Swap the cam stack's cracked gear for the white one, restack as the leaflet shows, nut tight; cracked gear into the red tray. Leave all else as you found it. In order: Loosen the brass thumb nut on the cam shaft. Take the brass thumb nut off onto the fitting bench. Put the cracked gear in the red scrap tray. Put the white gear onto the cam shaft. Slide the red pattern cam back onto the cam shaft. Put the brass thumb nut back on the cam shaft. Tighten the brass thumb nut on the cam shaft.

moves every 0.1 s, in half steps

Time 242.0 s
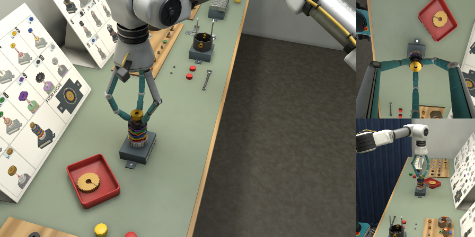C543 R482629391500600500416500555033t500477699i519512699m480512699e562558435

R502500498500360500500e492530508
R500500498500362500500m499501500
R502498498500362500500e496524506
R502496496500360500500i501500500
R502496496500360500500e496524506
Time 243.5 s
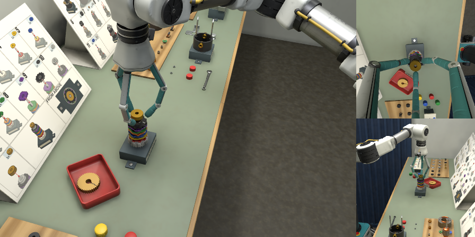C543 R482629391500600500566500425036t500476699i521512699m479512699e559571437

R502498498500360500500e500518504
R502498498502360500500
R500496496502364500500
R502498496500378500500e496512500
R500498498500398500500
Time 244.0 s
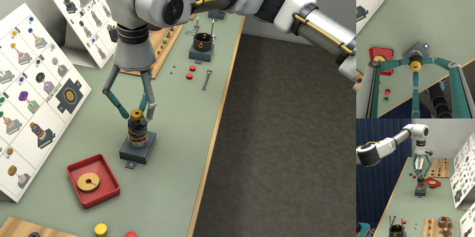C543 R482629391500600500598500521036t500476699i521512699m479512699e559574437

R502498498500434500500
hold
R502498496500486500500
hold
hold
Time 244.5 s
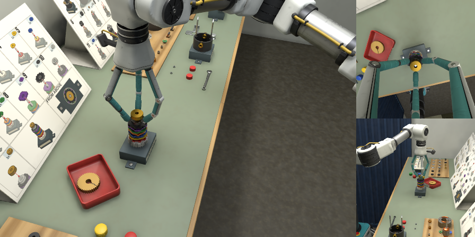C543 R482629391500600500587500549036t500476699i521512699m479512699e559575437

hold
R500498498500506500500t500504500i496498500m503498500
R500498498500514500500
R502498498500522500500t500504500m503498500
R502498496500530500500t500501500
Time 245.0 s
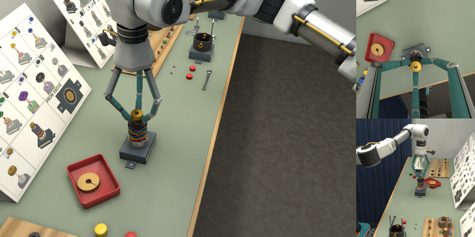C543 R481629391500600500591500542029t500480699i518510699m482511699e558575437

R502498496500554500500t500505499i492496498m507496498
R502498496500580500500t500506498i490495497m508495497e502492500
R502498498502606500500t500507498i490495497m508495497
R502496498502624500500t500508497i488494496m509494497
R502496498500634500500t500510497i486493495m511493496e504486500
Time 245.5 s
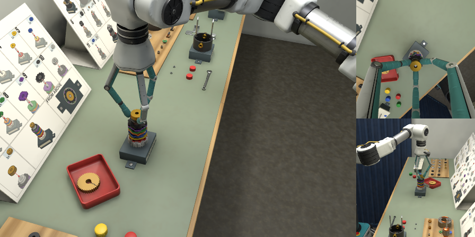C543 R481629391500600500598500479025t500481699i517509699m484510698e559573437

R502496498500638500500
R502496498500640500500
R502496498500640500500m511493496e506484500
R502496498500640500500
R502496496500638500500
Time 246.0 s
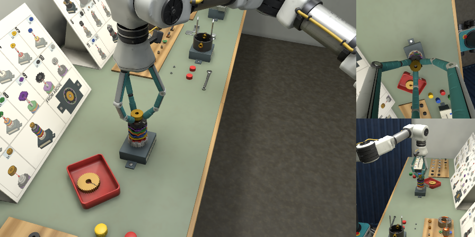C543 R481629391500600500545500411025t500481699i517509699m484509698e560570437

R502496496500638500500e504484498
R502496496500638500500
R502496496500640500500e504478496
R502496496500640500500
R502496496500640500500
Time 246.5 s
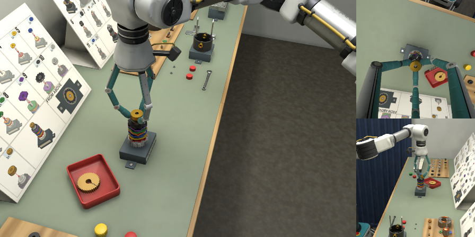C543 R481629391500600500442500418025t500481699i517509699m484509698e561566437

R502496496500640500500e502482496
R502496496500640500500
R502496496500640500500e502478494
R502496496500638500500
R502496496500638500500e506476494
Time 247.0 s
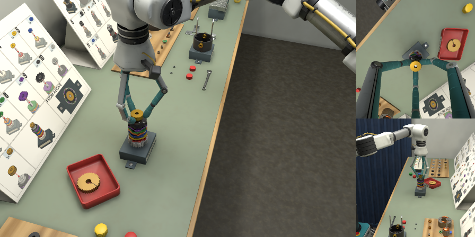C543 R481629391500600500400500503025t500481698i516509699m484509698e562561436

R502496496500638500500
R500496496500640500500t500511497i485491495m514492495
R500496496500640500500t500509497i487492495m511493496e502480492
R500496496500640500500
R502496496500640500500t500511497i485491495m514491495e506476492
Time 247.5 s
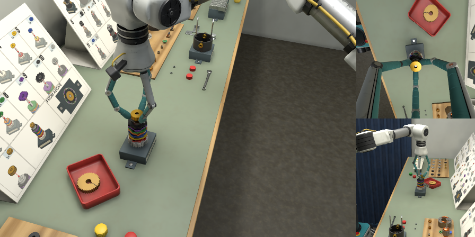C543 R482629391500600500448500585025t500481698i516509699m484510698e562556434

R500496498500640500500t500509497i487492495m512492496
R502496496500640502500e508470490
R500496496500636502500
R502496496500622500500
R500496498500602500500t500509498
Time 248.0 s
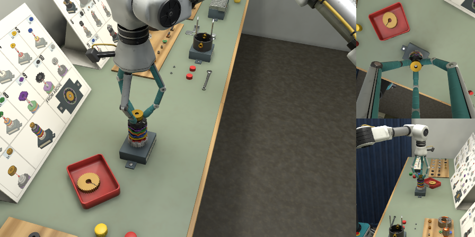C543 R482629391500600500531500595025t500482698i517510699m484510699e564551432

R500496498500568500500m511492496
hold
Rt500510497i485490494m514491495
Rt500509497i487492495m511492496
hold
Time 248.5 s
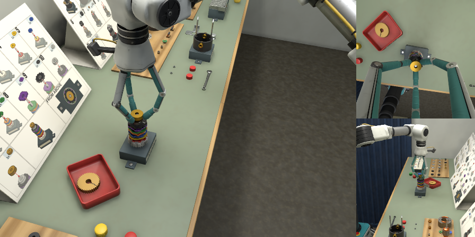C543 R482629391500600500557500582025t500481698i517509699m484510699e564549431

hold
R502496498500492500500t500504499i493496498m506496498
R502496496500480500500t500500501i500499500m501500500e500500500
R502496496500456500500t500499500i501500500m499501500
R502496496500428500500t500499500i502500500m499501500
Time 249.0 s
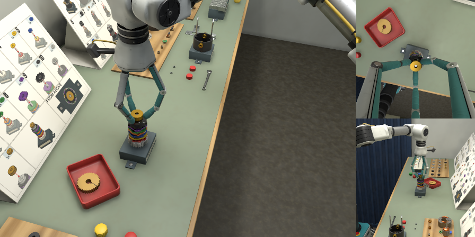C543 R482629391500600500544500590029t500480699i518511699m482510699e564549431

R500498498500400500500t500498500i502500500m499501500
R502500498500378500500t500498500m499501500e496530514
R500498498500366500500
R502498496500360502500i500501500
R502498498502358502500t500499500i501501500m499501500e496528512
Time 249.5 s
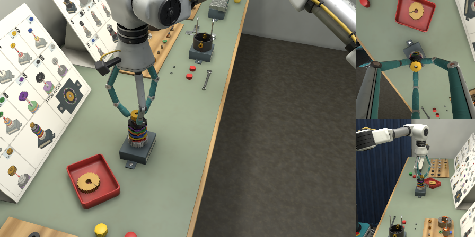C543 R481629390500600500459500591032t500478699i520511699m481511699e563555434

R502498498500358500500t500498500
R502496498502358500500m499501500
R502498496500358500500m499500500e492530508
R502498498500358500500
R500498498500358500500
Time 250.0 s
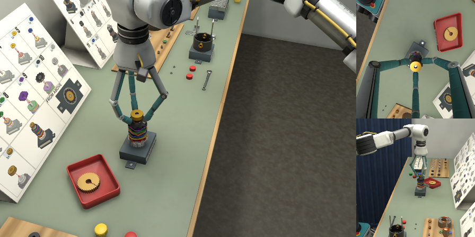C543 R482629391500600500401500514035t500476699i521512699m479512699e562560436

R500498498502358500500e492524506
R502498496502358500500
R502498496500358500500
R502498498500358500500e496524506
R502498498500358500500
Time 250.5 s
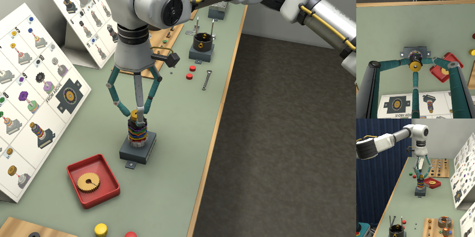C543 R481629391500600500435500424035t500476699i521512699m479512699e561565437

R502496498500358500500e498516504
R502496496500358500500
R500498498500358500500
R500498498500358500500e494522502
R500498498502358502500
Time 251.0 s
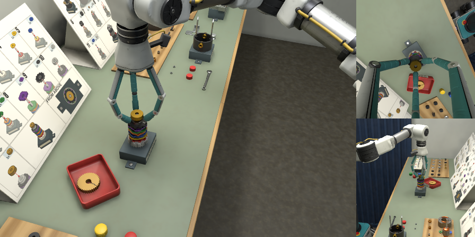C543 R481629391500600500529499404035t500476699i521512699m479512699e560569437

R502498496502358502500
R502498496500358502500e496518502
R502498498500358500500
R502496498500358500500
R502498496502358500500e498516502
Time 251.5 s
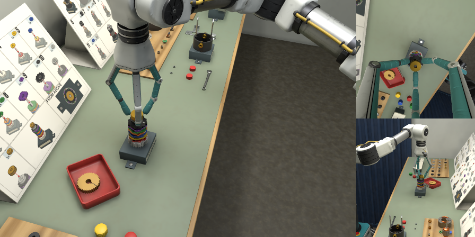C543 R482629391500600500597500474035t500476699i521512699m479512699e559573438

R500498496502362500500i500501500
R500498498502376500500
R502496498500396500500
R502498496500432500500
R502498496
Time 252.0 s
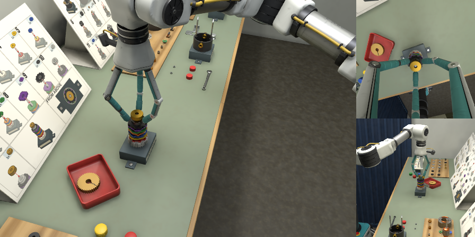C543 R481629391500600500589500546035t500476699i521512699m479512699e558575438

hold
hold
hold
hold
R502498498500506500500t500504500i496497500m504498500
R502498498500512500500e504496502
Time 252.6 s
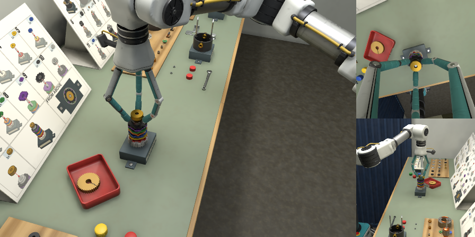C543 R481629391500600500588500547030t500479699i518511699m482511699e558576437

R502498498500520500500i496497500
R502498498500530500500i497498499m503498499
R502498496500554500500t500506498i491495497m508495497
R500498496500580500500t500510497i486493495m513492495
R500498496500606500500t500510497i486494495m513491495e504488500
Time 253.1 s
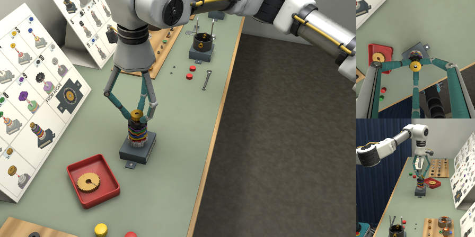C543 R482629391500600500598500521026t500481698i517508699m484510699e559575438

R500496496500624500500i486494495
R502496498500634500500i485494495m512490495
R502496498500638500500t500510497i484494495e504486500
R502496498500638500500m513490495
R502496496500640500500
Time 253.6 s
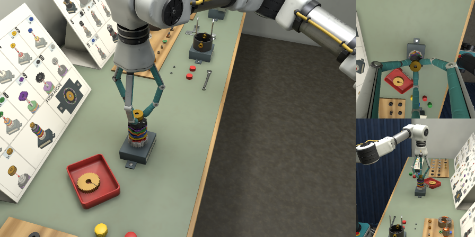C543 R482629391500600500570500428025t500481698i516509699m484510698e560571438

R500496496500640500500e504482498
R500496498500640500500
R500496498500640500500
R502496498500640500500e504482498
R502498498500638500500
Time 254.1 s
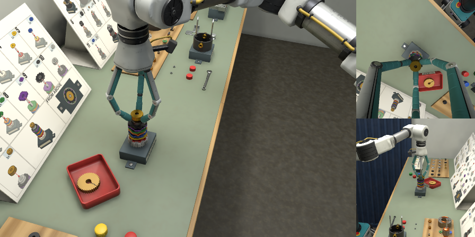C543 R482629391500600500478500402025t500481698i516509699m484510698e560568437

R502496498500638500500
R500496498500638500500e502484496
R500496498500640500500
R502496498500640500500i484494495m513489495e504480496
R502498498500640500500
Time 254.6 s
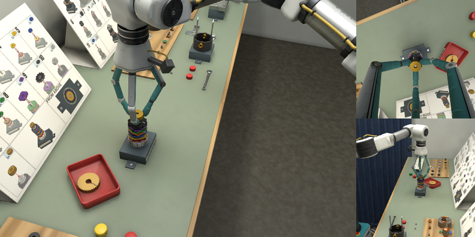C543 R481629391500600500407500464025t500481698i516509699m484509699e561564437

R502496498500640500500e502478494
R502496498500640500500
R502496498500640500500t500512497i482493494m516488494e506476494
R502498498500638500500t500513496i481493493m517488493
R502496498500638500500t500513496i480492493m518487493
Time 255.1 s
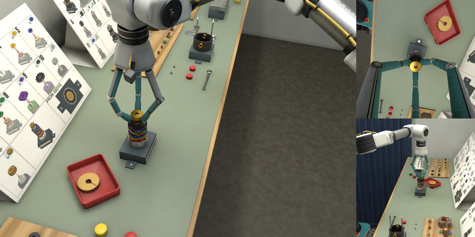C543 R481630391500600500419500558025t500481698i516509699m483509699e562559435

R502496498500640500500e506474492
R502496498500640500500t500511497i484493494m515489494
R502496498500640500500t500509497i486494495m513490495
R502496498500638500500t500510497i485494495m514490495e504476490
R502498498500636500500t500508498i486495496m512491496
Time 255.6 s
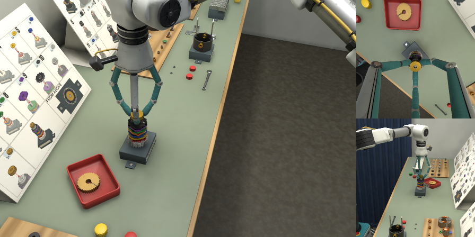C543 R481630391500600500503500600025t500481698i516509699m483509699e563554433

R502496496500622500500
R502496496500602500500e502480490
R502496496500568500500
R502496496
hold
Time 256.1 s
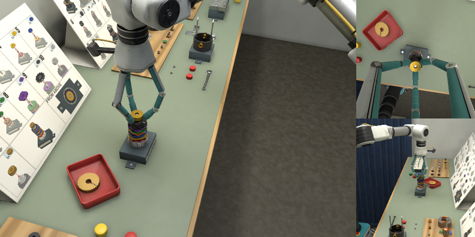C543 R481630391500600500556500583025t500481699i516510699m483509699e564549432

hold
hold
hold
R502496496500492500500t500504499i493497498m507496498
R502496496500482500500t500499500i500500501m500500501
R502498496500456500500i501500500m499500500
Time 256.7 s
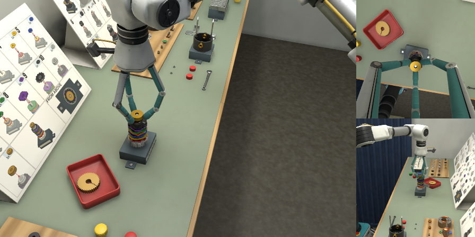C543 R481629391500600500552500586028t500480699i517511700m482510700e564549432

R502498496500428500500t500498500i501500500m499500500
R502498498500398500500t500498500i501500499m498501499e496524510
R500498498500378502500i501500499
R502498498500366502500
R502498498500362500500i502501500m499501500e494532512
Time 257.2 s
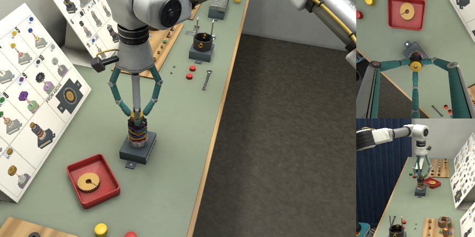C543 R482630391500600500488500599032t500478699i518511699m480511699e563554434

R502498498502360500500t500499500i502501500
R502498498502358500500t500498501m499501501e492528508
R500496496500358500500
R500498498500358500500i501500500e496526508
R502498498500358500500
